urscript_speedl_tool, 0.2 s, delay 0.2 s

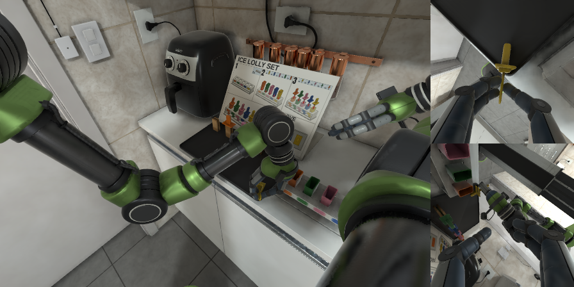R 259 318 374, -91 41 -6, -25 -66 -71, 36, tips 0 -27 146, 12 26 146, -12 26 147. L 86 516 350, -37 93 -4, 92 36 -17, 2, tips 0 9 146, 12 -9 147, -12 -11 147. Base. Camera 1489, -6 66 75, 100 9 0

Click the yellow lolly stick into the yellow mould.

speedl(in_tool([0.000, 0.000, 0.000, 0.00, 0.00, 0.00]), a=5) # right
rq_move(183) # right
set_thumb([0.000, 0.000, 0.000]) # right
set_index([0.000, 0.000, 0.000]) # right
set_middle([0.000, 0.000, 0.000]) # right
speedl(in_tool([-0.006, -0.034, -0.131, -0.22, 0.03, 0.27]), a=5) # left
rq_move(255) # left
set_thumb([0.000, -0.009, -0.004]) # left
set_index([0.000, 0.008, -0.003]) # left
set_middle([0.000, 0.007, -0.003]) # left
set_base([0.000, 0.000, 0.00])
